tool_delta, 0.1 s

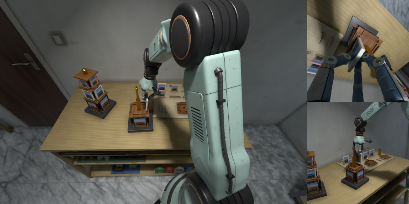R -43 525 519, -17 99 0, -99 -17 -3, 3, tips 0 -17 146, 6 2 145, -4 3 145. Base. Head -34 47. Camera 764, 0 73 68, 100 0 0

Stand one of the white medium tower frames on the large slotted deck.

R502501508500501500517t500522487i475487480m526485478 B500500500
